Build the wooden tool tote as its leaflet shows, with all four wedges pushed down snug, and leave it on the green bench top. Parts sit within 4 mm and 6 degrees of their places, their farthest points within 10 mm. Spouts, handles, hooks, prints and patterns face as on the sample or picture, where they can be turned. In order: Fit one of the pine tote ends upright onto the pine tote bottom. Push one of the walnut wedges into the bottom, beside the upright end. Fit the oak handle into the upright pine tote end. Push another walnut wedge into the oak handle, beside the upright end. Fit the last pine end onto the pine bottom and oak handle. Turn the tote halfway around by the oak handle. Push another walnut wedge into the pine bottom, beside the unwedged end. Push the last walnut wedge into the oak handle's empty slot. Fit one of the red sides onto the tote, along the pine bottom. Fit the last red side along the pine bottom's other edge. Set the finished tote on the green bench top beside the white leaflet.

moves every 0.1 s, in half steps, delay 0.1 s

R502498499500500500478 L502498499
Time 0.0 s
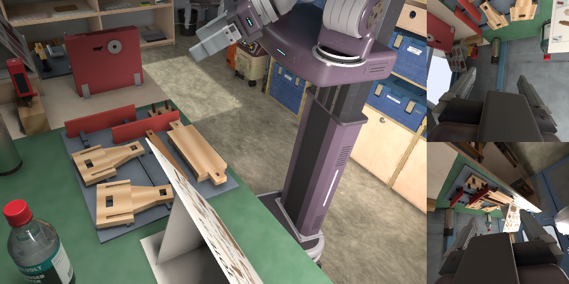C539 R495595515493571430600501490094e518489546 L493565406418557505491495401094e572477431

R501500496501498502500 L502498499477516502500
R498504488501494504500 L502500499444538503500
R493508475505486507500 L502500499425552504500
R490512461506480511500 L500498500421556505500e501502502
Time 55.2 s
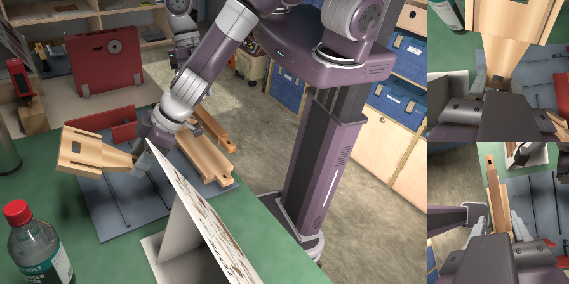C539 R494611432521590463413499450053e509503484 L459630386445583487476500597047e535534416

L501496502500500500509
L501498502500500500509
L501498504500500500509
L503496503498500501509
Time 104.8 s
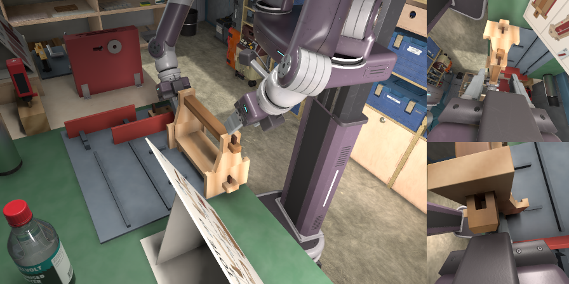C539 R483646452531579446414500450005e498544501 L519603393471581551413499451056e555499397

R504530499
R505534496505500502500
R505532496
R505534496
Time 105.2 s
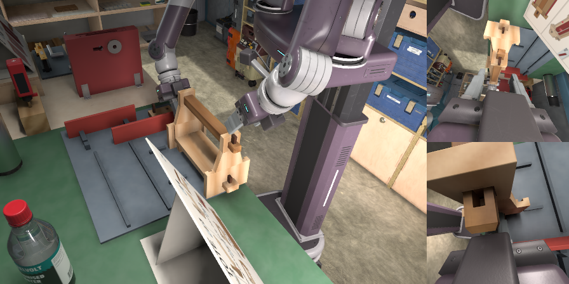C539 R483648452531578446414499450005e498545501 L519603393471581551413499451056e555499397

R505534496
R505532496508500504500
R505530496
hold
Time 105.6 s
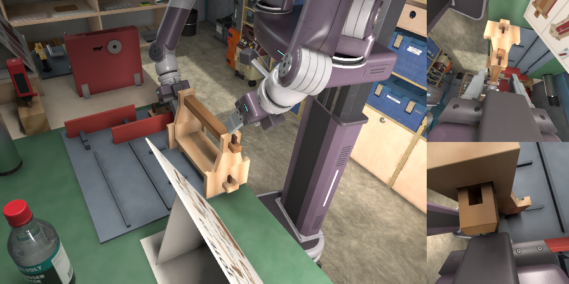C539 R483649452531579446414499449005e498546501 L519603393471581551413499451056e555500397

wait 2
R504522499505500502500
R504518499503500501500
R506524498
R505532496505500502500
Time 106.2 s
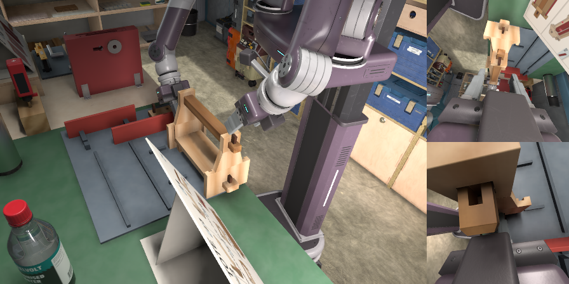C539 R483649452531578446414499449005e498546501 L519603393471581551413499451056e555500397

R507534495
hold
hold
R504516499503500501500
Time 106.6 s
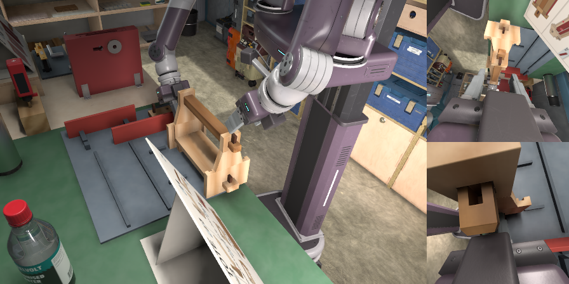C539 R483649452531578446414499449005e498547501 L519603393471581551413499451056e555500397

R503502501500500500521
R501498502
hold
hold
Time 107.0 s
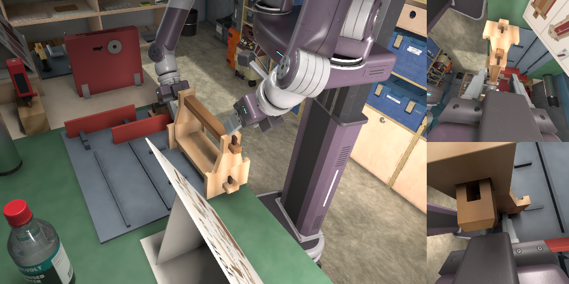C539 R482649451531578446414499449026e498546501 L518604392471581551413500451056e555500397

hold
hold
hold
hold
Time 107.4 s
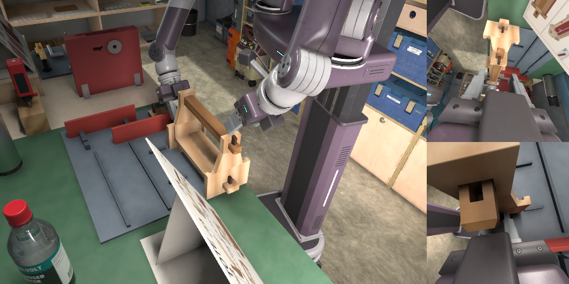C539 R483649452531578446414499449026e498546501 L518603393471581551413499451056e555499397

hold
hold
R503500503
hold
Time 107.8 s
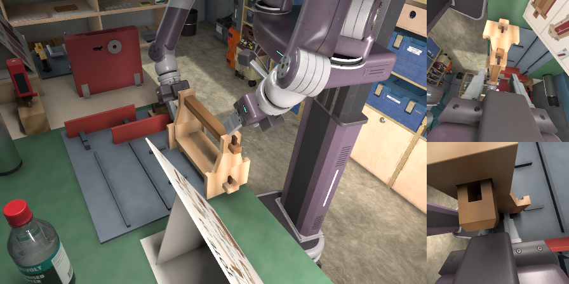C539 R483649452531578446414499449026e498546501 L518603393471581551413500451056e555499397

hold
hold
R501490502
R501480504
R499480509
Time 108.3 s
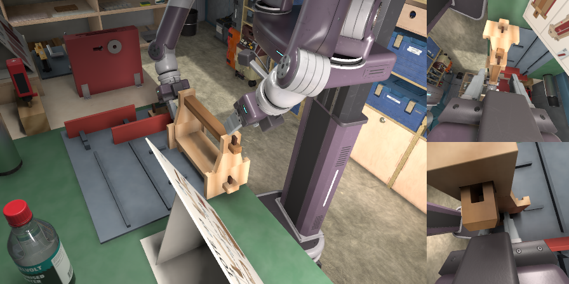C539 R483647452531578446414499450026e499544502 L518603393471581551413500451056e555499397

R497484510
R498490507
hold
hold
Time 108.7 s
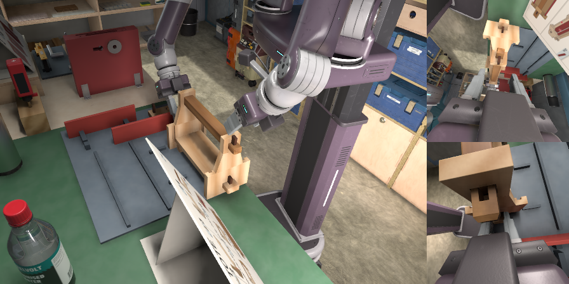C539 R482645453531578446414499449026e499542502 L518603393471581551413500451056e555499397

R501500502500500500473
hold
hold
hold
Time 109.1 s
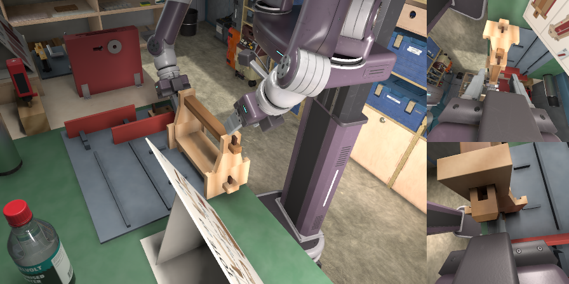C539 R482645453531578446414499450000e499542502 L518603393471581551413500451056e555499397

hold
R503506501
R503514501
R502516499
R504518499
R505524496
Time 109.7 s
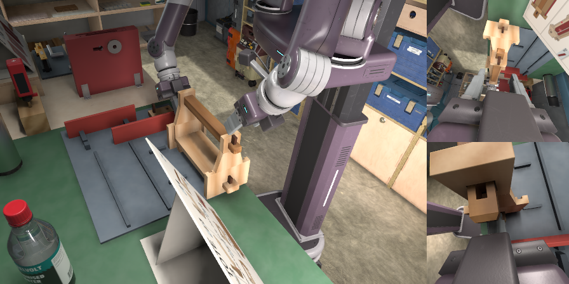C539 R482646453531578446414499449000e498544502 L519603393471581551413499451056e555499397

R506530494
R506534494
R506534494
hold
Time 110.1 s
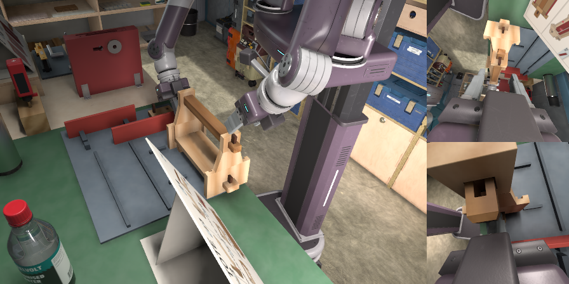C539 R482647453532577444414499449000e497546502 L519603393471581551413499451056e555500397

R497500499500500500510
R497500499500500500505
hold
hold
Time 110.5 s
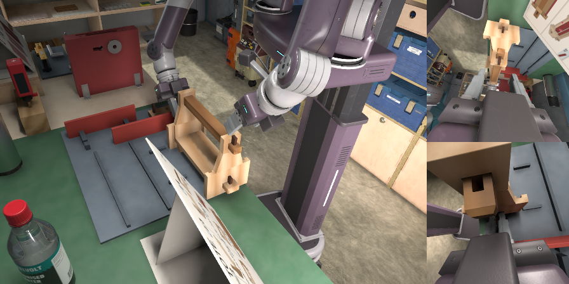C539 R482647452532576444414499449000e497546502 L518604393471581551413500451056e555500397

hold
R498494507
R496488512502500499526
R493484515
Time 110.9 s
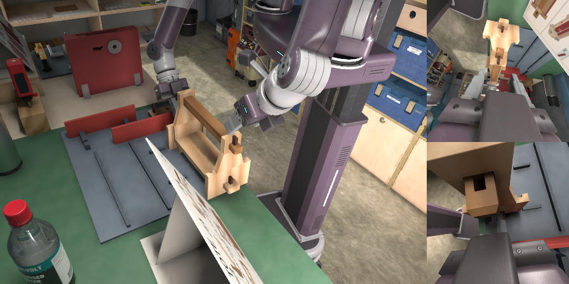C539 R481646453532577445414499449018e497545503 L518603393471581551413500451056e555499397

R493484515
R498490511
hold
R501498502
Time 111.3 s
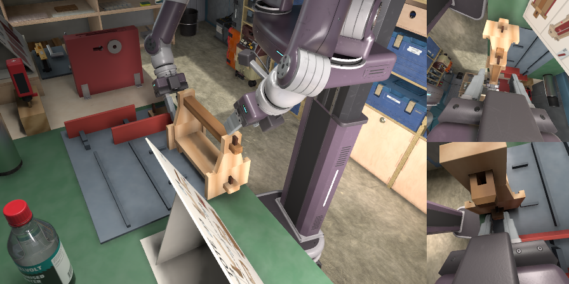C539 R480644455532577445414499449026e497543504 L518603393471581551413500451056e555499397

hold
hold
hold
R499492509
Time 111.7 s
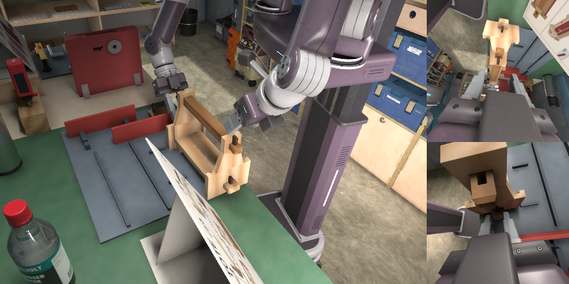C539 R480644455532577445414499449026e497543504 L518603393471581551413500451056e555499397

R493484515
R484476527501500502500
R474474539505500502504
R459486551511498507500
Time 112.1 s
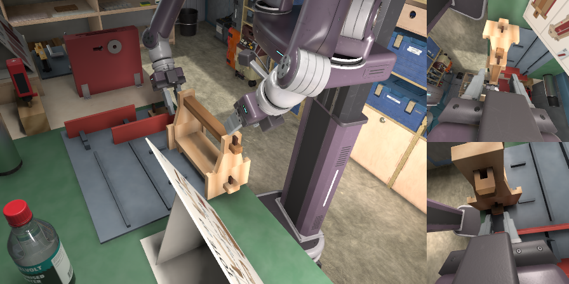C539 R476640461531578446414499449030e496539508 L518603393471581551413500451056e555499397

R445502560519498510500
R439510567521498511500
R435510568522498513500
R441510562522498513500
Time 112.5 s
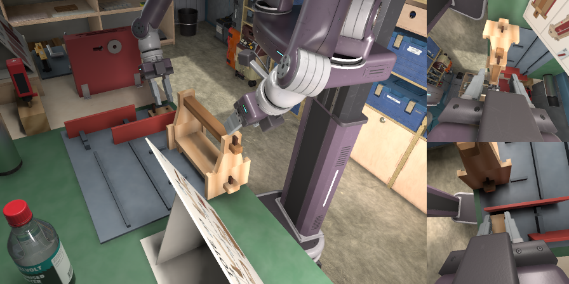C539 R461641476523589460415499448030e492539512 L518603393471581551413500451056e555499397

R451508552519498510500
R465506538513500508500
R479504525508500505500
R491500512
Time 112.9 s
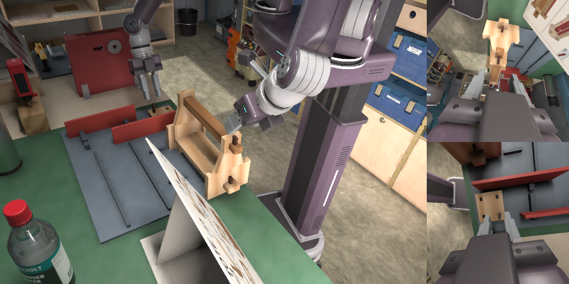C539 R454643483520592467415500447030e490540514 L518603393471581551413499451056e555499397

R498498505503500501500
hold
hold
hold
hold
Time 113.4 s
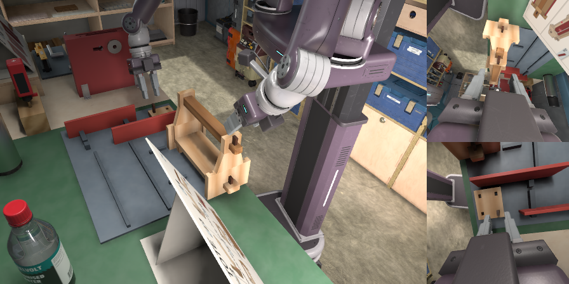C539 R454643483519593469415500447030e489540514 L518603393471581551413500451056e555499397

R501508502500500500494
R503520501500502500500
R503528501
R501532502501504502500
R503530501
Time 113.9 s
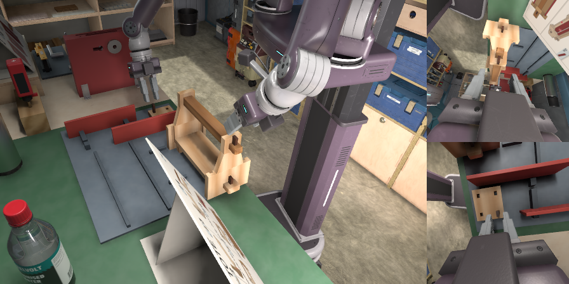C539 R454649483519593469414500449024e488544513 L518603393471581551413500451056e555499397

R503522501498502501500
R501510502
hold
hold
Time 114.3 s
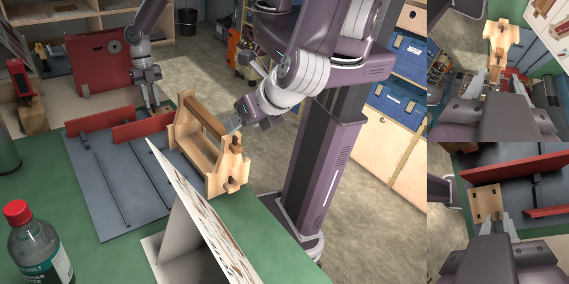C539 R454652483518593468414499450024e488547513 L518603393471581551413500451056e555499397

R503498501500500500476
hold
hold
hold
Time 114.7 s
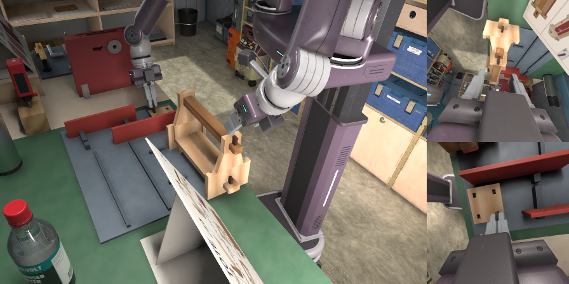C539 R454652483518593468414500450005e488547513 L518603393471581551413500451056e555499397

R503496501
R501484502
R502470499
R506454498
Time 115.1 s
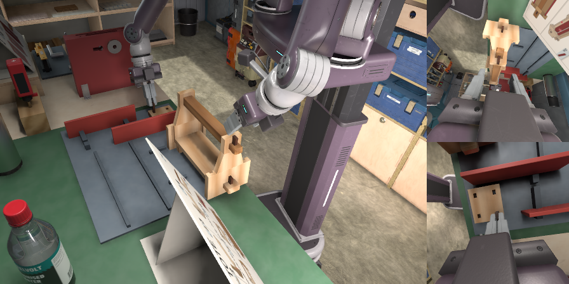C539 R454648483518593468414499450005e489544514 L518603393471581551413500451056e555499397

R511440494
R524430479
R538426463497500499500
R544422456497498497500
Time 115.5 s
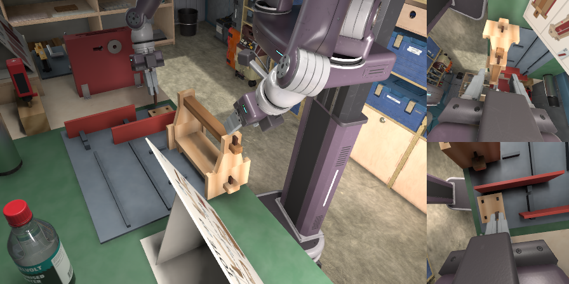C539 R459634478517593467413499450005e494531512 L518603393471581551413500451056e555499397

R549418454496498495500
R549418453495498498500
R549418453495498498500
R549416453496498495500
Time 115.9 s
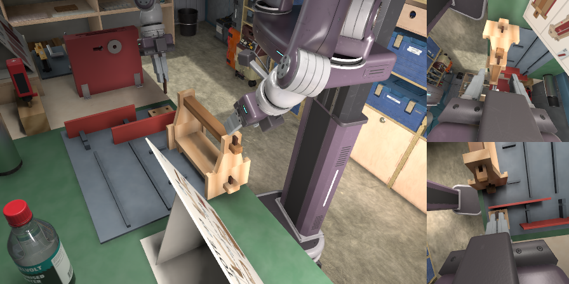C539 R469617468519592465414498449005e505517509 L518603393471581551413500451056e555499397

R549420453496498495500e538444488 Le501500502
R546442451e531460487
R540466452e526478484
R529492464497500499500e512496485 L501500502
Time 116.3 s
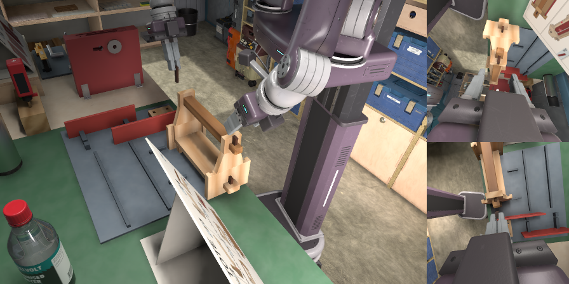C539 R480604456521591464414499448005e513508506 L518603393471581551413500451056e555500397

R517508477e502506489
R509508490e498506494
R504502499e499502498
Re498500501
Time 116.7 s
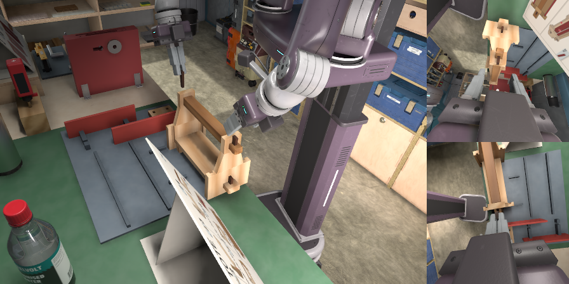C539 R481605453521591463414499449005e513509504 L518604393471581551413500451056e555500397

hold
hold
R504506501
R506512498
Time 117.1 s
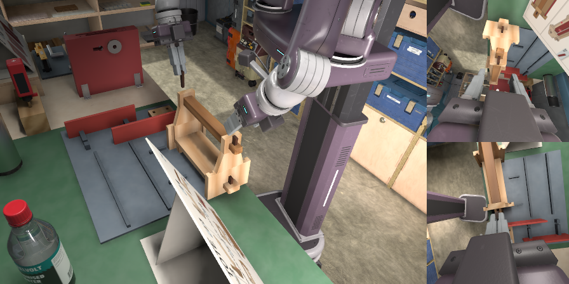C539 R482607453521591463414499449005e513509504 L518604393471581551413500451056e555500397

R506514498
R504514499498500501500
R502514499
R501514502
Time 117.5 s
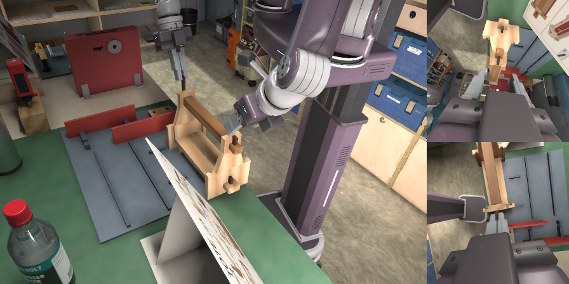C539 R482610452521590463414499449005e512511503 L518604393471581551413500451056e555500397

R503516501
R503516501
R503520501
R503526501503500501500
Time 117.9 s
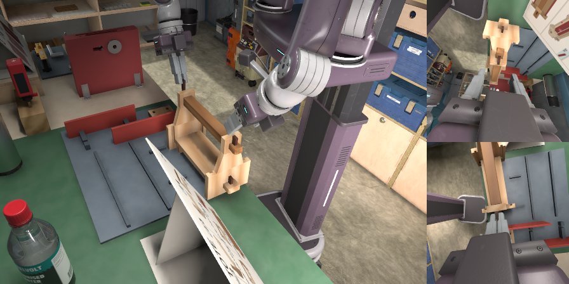C539 R482613452521590462414498448005e511513502 L518603393471581551413499451056e555500397

R503530501
R503528501
R503526501
R503522501503500501500
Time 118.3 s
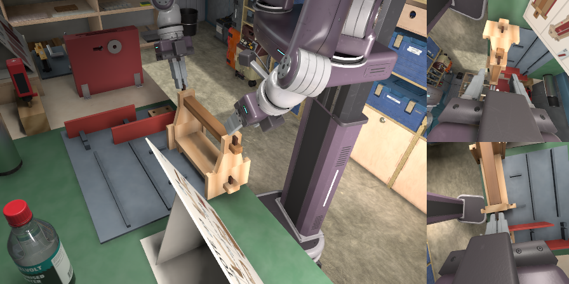C539 R482616452521590462414498448005e510515501 L518604393471581551413499451056e555500397

R503518501
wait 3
R503508501
hold
R503512501503500501500
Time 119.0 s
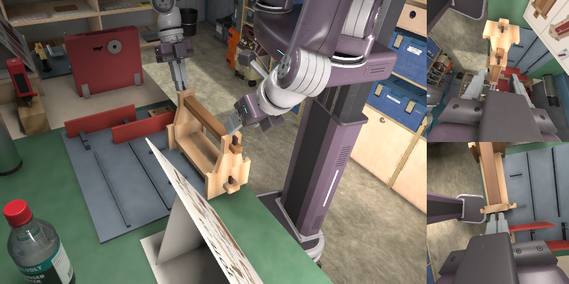C539 R482617452521590463415498448005e510515501 L518604393471581551413499451056e555500397

R503516501
hold
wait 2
R503506501
R503500501500500500521
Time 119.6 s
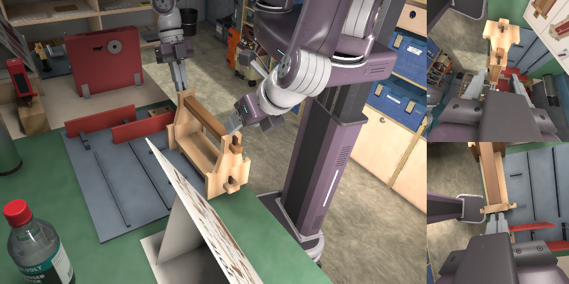C539 R482617452521590463415498448005e510516501 L518604393471581551413499451056e555500397

R501498502
hold
R503498503
hold
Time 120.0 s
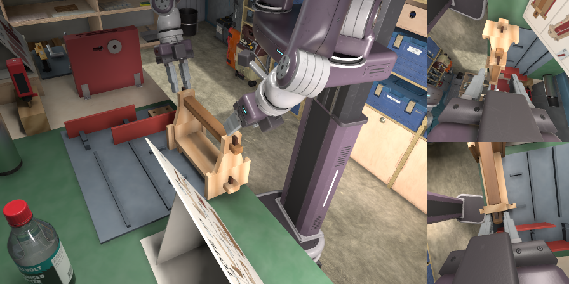C539 R482617452521590463415498448026e510516501 L518604393471581551413500451056e555500397

hold
hold
hold
R497488510
R492478518
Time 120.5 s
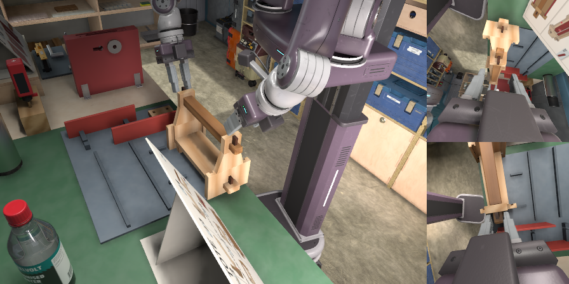C539 R482617452521590463415498448026e510515501 L518604393471581551413500451056e555500397

R484476525500506500500
R476478528500514500500
R473488518501524502500
R470500511503532501500
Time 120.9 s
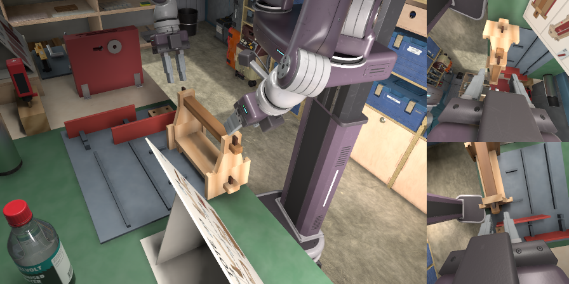C539 R477613457516591461409498458026e510512505 L518604393471581551413500451056e555500397

R470506506503536501500
R470508506503536501500
R472510506501536502500
R475512507501536502500
